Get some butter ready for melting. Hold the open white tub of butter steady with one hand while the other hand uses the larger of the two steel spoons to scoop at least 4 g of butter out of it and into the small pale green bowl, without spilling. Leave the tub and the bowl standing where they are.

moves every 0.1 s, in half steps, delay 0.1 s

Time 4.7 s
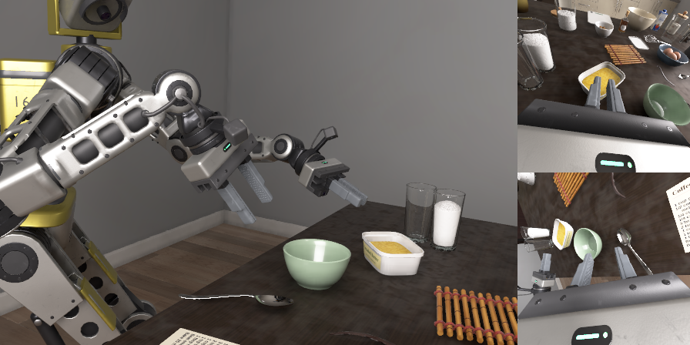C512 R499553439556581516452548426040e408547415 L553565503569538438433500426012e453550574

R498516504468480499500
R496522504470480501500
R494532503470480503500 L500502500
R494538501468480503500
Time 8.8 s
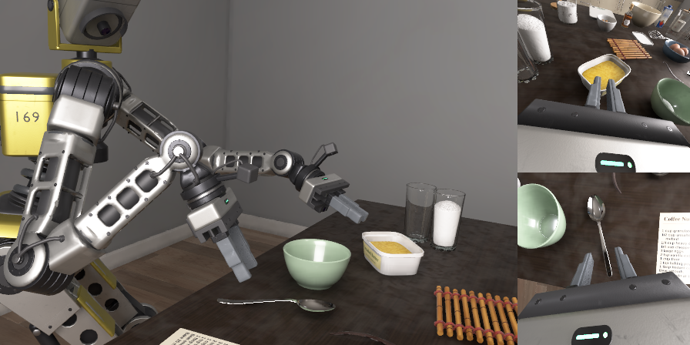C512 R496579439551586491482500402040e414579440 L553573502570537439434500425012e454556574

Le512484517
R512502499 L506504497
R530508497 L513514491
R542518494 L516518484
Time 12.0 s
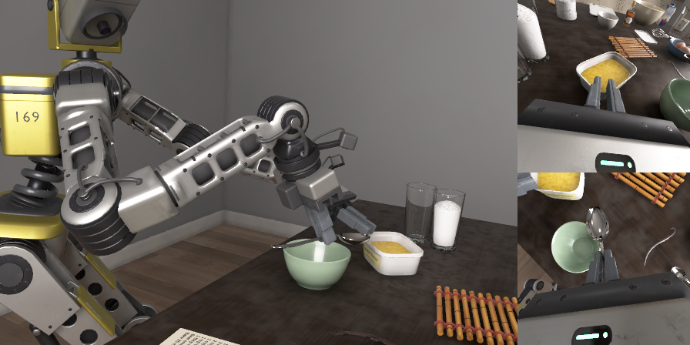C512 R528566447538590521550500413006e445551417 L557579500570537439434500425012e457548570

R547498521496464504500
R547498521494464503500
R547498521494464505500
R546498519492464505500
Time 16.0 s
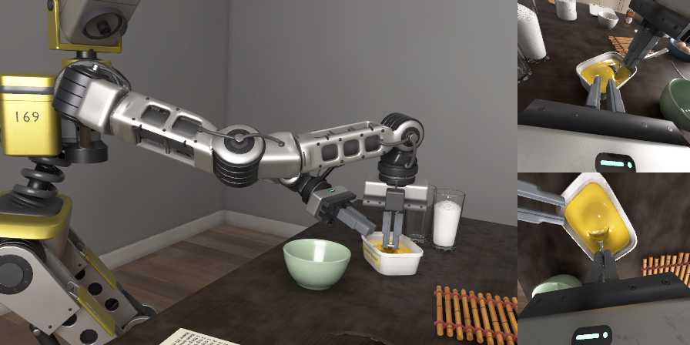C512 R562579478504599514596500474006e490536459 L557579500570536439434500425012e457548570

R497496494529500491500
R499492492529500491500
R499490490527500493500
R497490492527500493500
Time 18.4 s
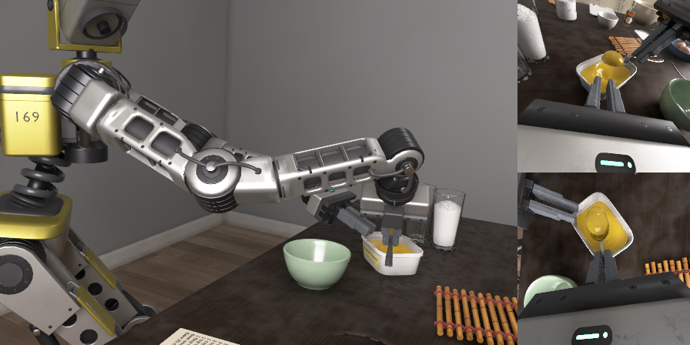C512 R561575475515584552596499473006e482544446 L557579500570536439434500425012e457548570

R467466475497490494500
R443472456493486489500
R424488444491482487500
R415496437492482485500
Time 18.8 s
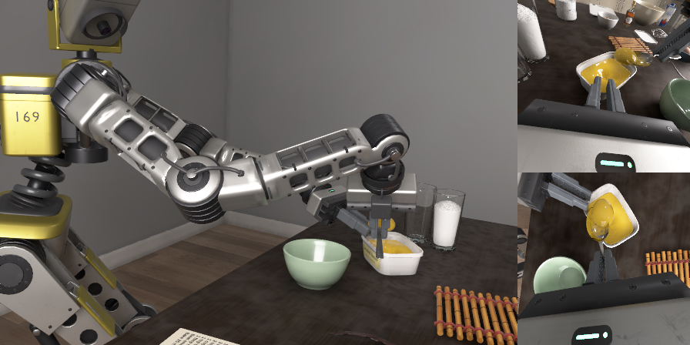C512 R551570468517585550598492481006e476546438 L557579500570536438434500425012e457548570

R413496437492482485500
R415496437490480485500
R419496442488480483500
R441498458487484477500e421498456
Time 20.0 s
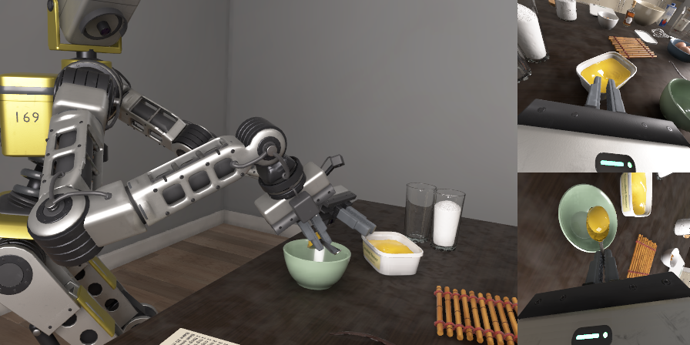C512 R526569450553579532577440522006e434555416 L557579500570536439434500425012e457549570

R502500504486492467500
R502500502484492467500
R500498502485490469500
R498498504483488470500
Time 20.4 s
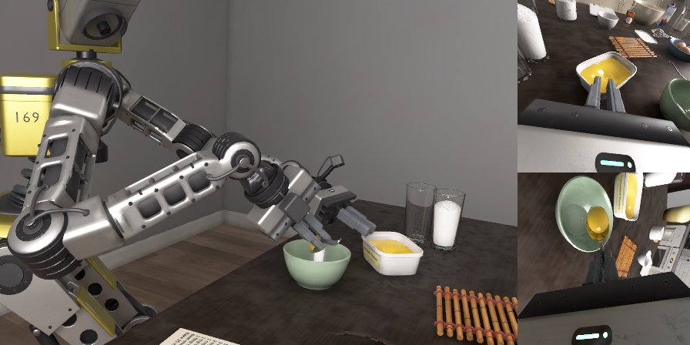C512 R526569450567568528560427533006e426562419 L557579500570536439434500425012e457549570

R497498506483486470500
R495498509481484474500
R493500509479482476500
R491502509478482478500
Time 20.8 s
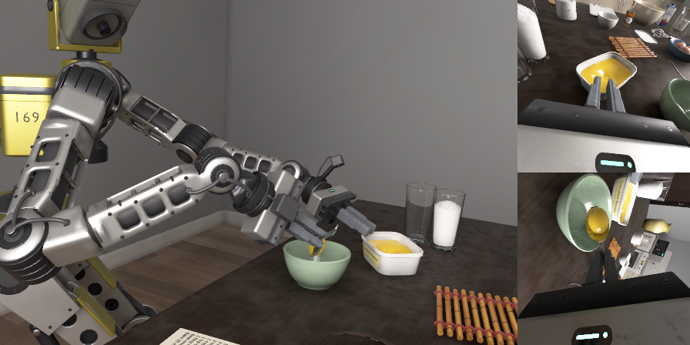C512 R525568452579555528537422551006e418565422 L557579500570536439434500425012e457549570

R489500509478482478500
R489500509477482476500
R489500509477482476500
R487500509480482480500e470496503
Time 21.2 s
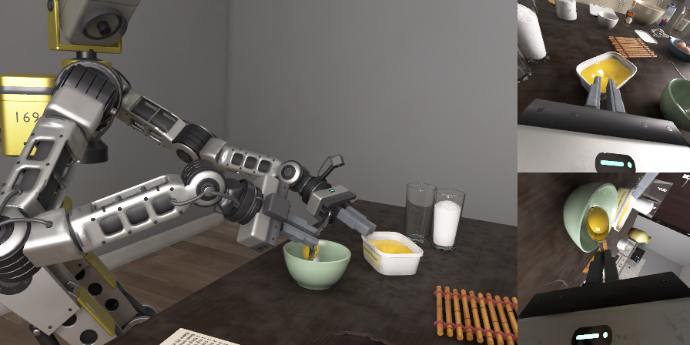C512 R523568454584546530515428568006e410565423 L557579500570536439434500425012e457549570

R485500510482484482500
R479502506489490487500
R472504503
R472502501
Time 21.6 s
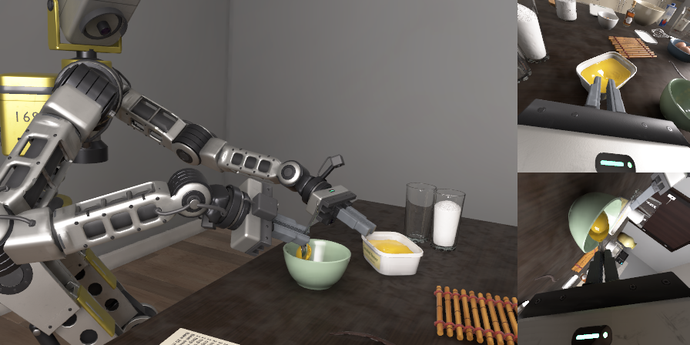C512 R519568455586540533500435576006e404564423 L557579500570536439434500425012e457548570

R478498500500500500500
R486492501
R494488501
R496486500
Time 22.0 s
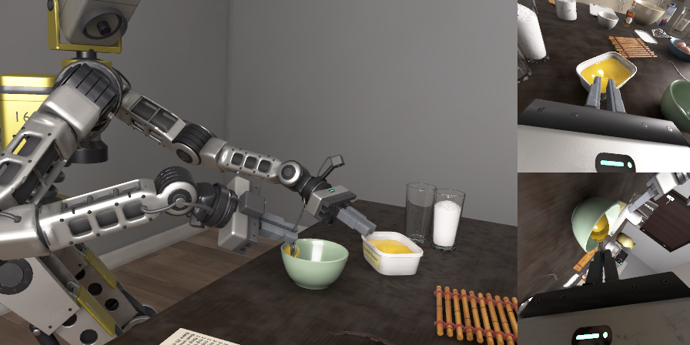C512 R514567455586539533500436576006e398563424 L557579500570536439434500425012e457548570

R496486500
R500486500
R506486499
R524490499
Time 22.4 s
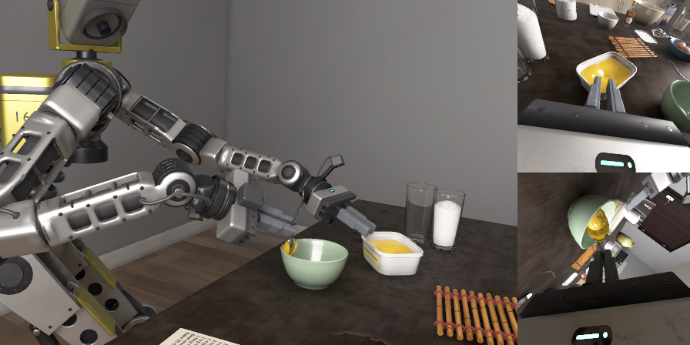C512 R514564455586540533500436576006e399562424 L557579500570536439434500425012e457548570

R542498499
R532516499
R508532499
R486528500e477510514
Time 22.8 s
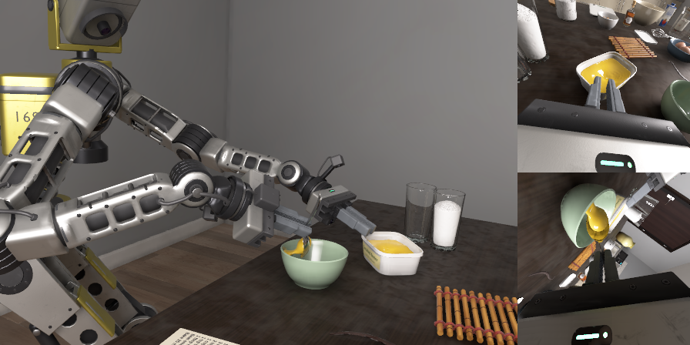C512 R520565455585540533500436576006e405562421 L557579500570536439434500425012e457549570

R476514501
R474504501
R478500500
R484494500
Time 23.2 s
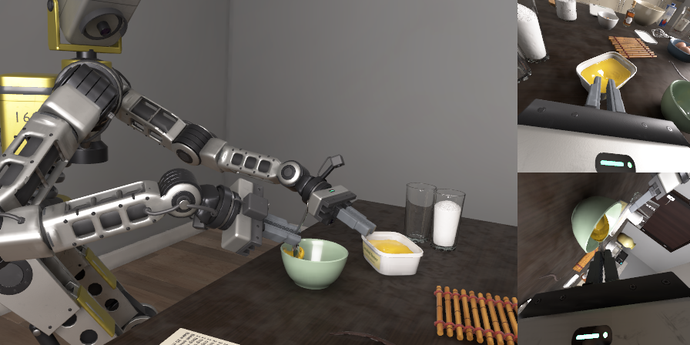C512 R515568455586539533500436576006e400563424 L557579500570536439434500425012e457549570

R492488499
R494486501
R496486500
R496484500
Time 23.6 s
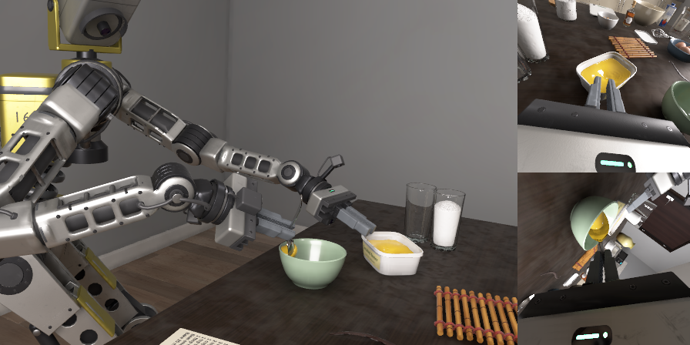C512 R513566455586540533500436576006e397562424 L557579500570536439434500425012e457549570

R498484500500500502500
R512490497503506508500
R529496493505516513500
R541498490508522519500
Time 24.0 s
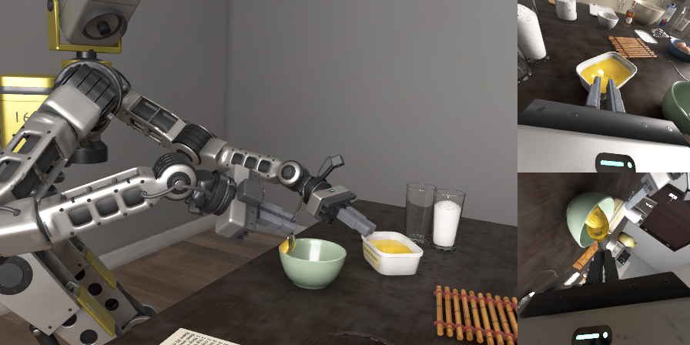C512 R514563455585543531505435575006e399561423 L557579500570536439434500425012e457549570

R545498489511526523500
R541498490509526525500e579502487
R531500491509526525500
R519504494509526525500
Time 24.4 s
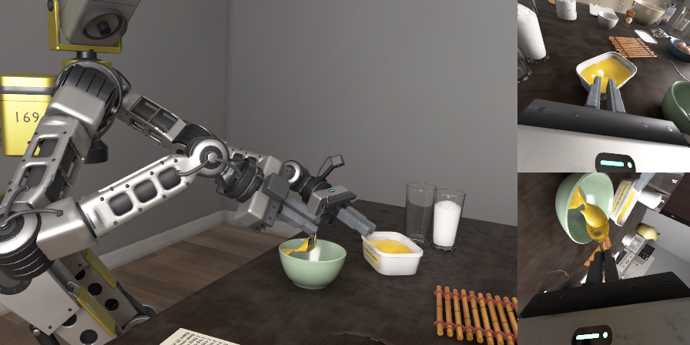C512 R523563453581556518531433568006e415563420 L557579500570536439434500425012e457549570

R512506497509526525500
R506506499509524525500
R504506498509522525500
R504506500506516519500
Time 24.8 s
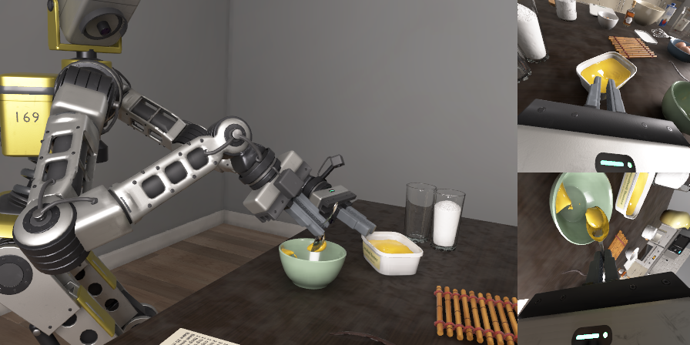C512 R526564452571570508555437555006e428559417 L557579500570536439434500425012e457549570

R504504500503510512500
R502502500503506506500
hold
hold
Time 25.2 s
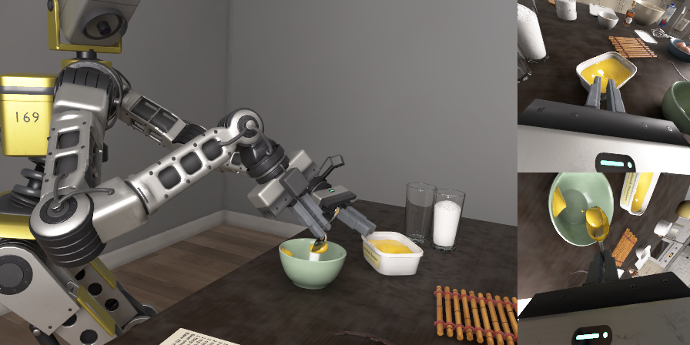C512 R526565452566575505564441549006e434556416 L557579500570536439434500425012e457549570

hold
hold
hold
hold
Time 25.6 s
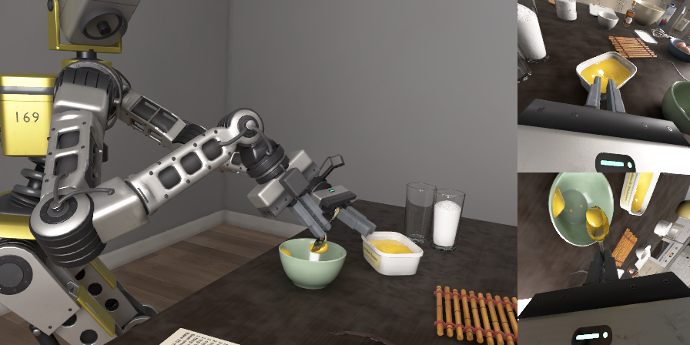C512 R526565452566575505564441549006e434556416 L557579500570536439434500425012e457549570

hold
R498504500501504508500
R498510500501510514500
R498514502504516520500
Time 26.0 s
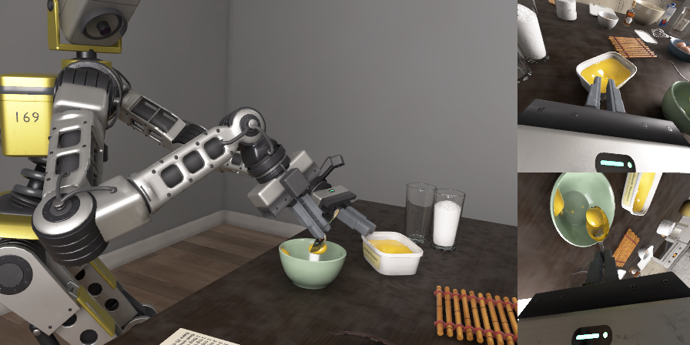C512 R526565452563577504567443547006e435555416 L557579500570536439434500425012e457549570

R498518502505518526500
R496518502505520530500
R496518504505522530500
R494518505505522528500
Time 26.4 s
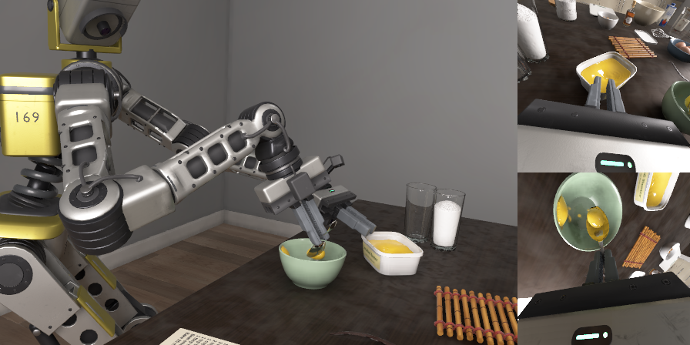C512 R525569453547588498583456534006e444551416 L557579499570536439434500425012e457549570

R494518505505520528500e540492514
R494518505507520529500e538486512
R496516504507522529500e535484510
R494518505505522528500e534486512
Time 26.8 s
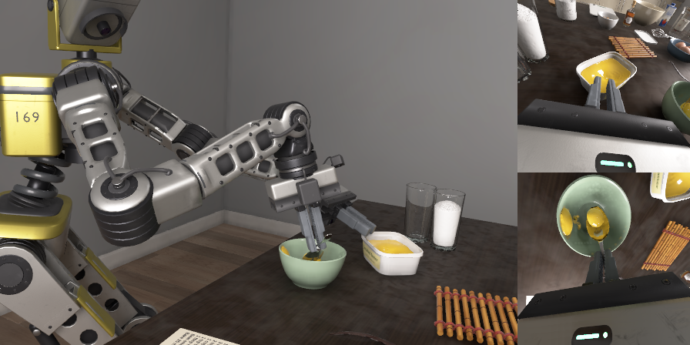C512 R524573454526597496595475518006e453548419 L557579499570536439434500425012e457549570

R495518507505520526500e529488511
R497518506506514521500e523488510
R499520506506512517500e517490506
R501518506505510513500e513492505
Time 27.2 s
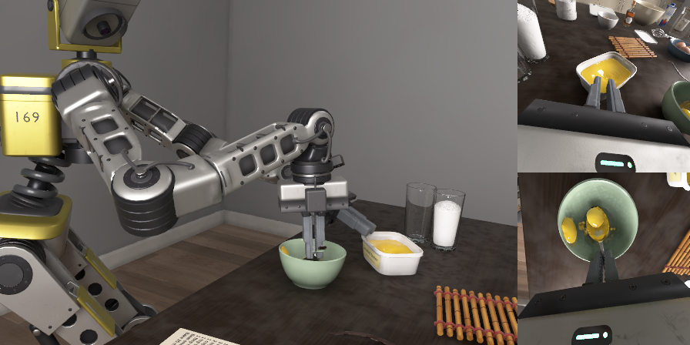C512 R523577455507600498600493504006e459545421 L557579499570537439434500425012e457549570

R500514504505506512500e511496505
R500508502e506498503
R500504500500502502500
hold
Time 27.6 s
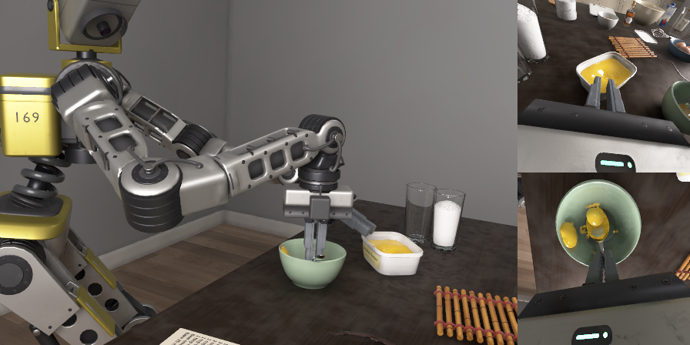C512 R523580456501600501600499500006e462544422 L557579499570536439434500425012e457549570

R500502502500500500500
hold
hold
hold
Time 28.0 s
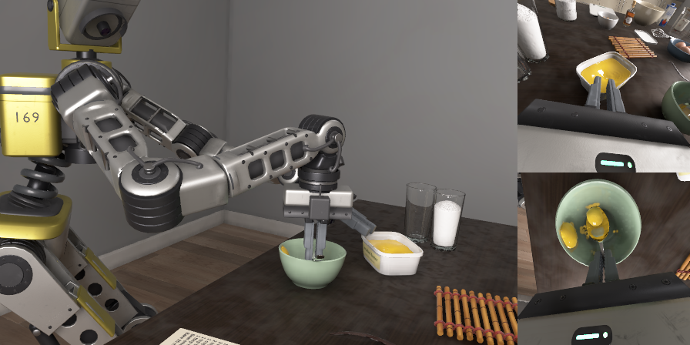C512 R523580456501600500600499500006e462544422 L557579499570536439434500425012e457549570

hold
hold
hold
hold
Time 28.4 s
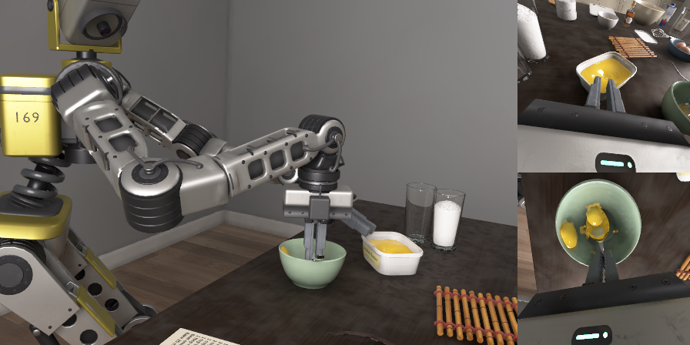C512 R523580456501600500600499500006e462544422 L557579499570536439434500425012e457549570

hold
R500500500500500500512
hold
hold
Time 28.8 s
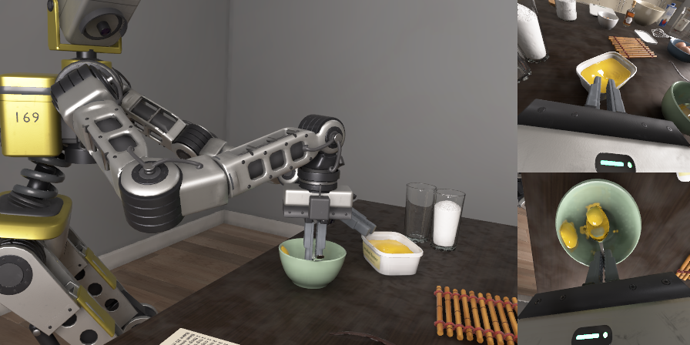C512 R523580456501600501600499500017e462544422 L557579499570536439434500425012e457549570

hold
R502498498 L498506502
R502480498e504484496 L496490504
R500456498e509468491 L491470507
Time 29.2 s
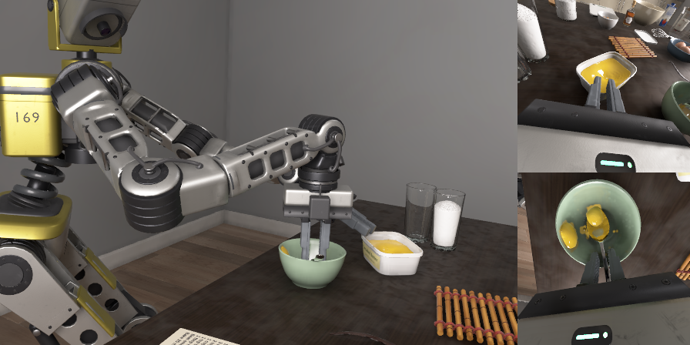C512 R523579456501600501600499500018e462544422 L557579500570537439434500425012e457549570

R494430501e511452487 L476448519500502502500e493528547
R486412503e508440483 L463438530e481546550
R469410507e498434478 L456430539e470554535
R453420509e485440475 L450430540e464552520
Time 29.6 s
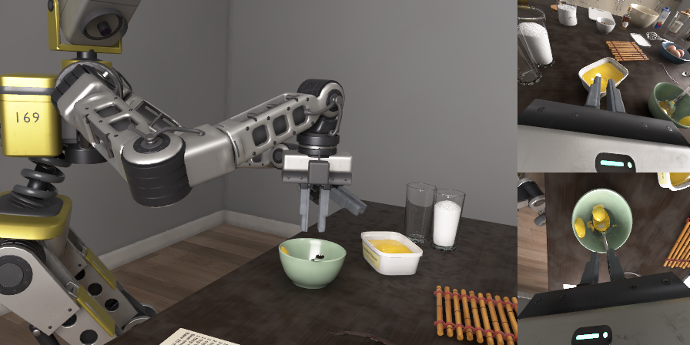C512 R522565456501600500600499500018e464534420 L552569503569538438433500426012e455555578

R455440509e484454480 L450436538e467544510
R467462508e486468485 L453446531e472534503
R482482504 L462462524e478524498
L473474515500500500500e486514498
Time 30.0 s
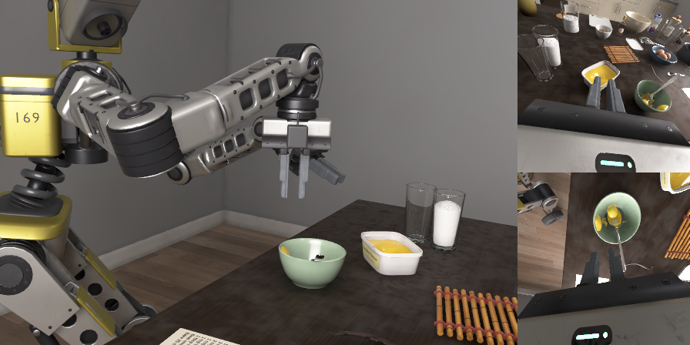C512 R513552458501600500600499500018e461524415 L541555511569538438433500425012e449564581

L487486505
hold
hold
hold
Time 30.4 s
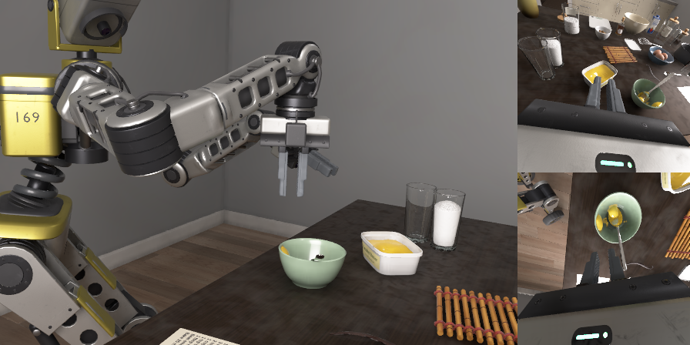C512 R512551458501600500600499500018e460523415 L538551513569538438434500425012e447566581

hold
R500500500500500500540 L500500500500500500540
R500500500500500500540 L500500500500500500540
R500500500500500500540 L500500500500500500540
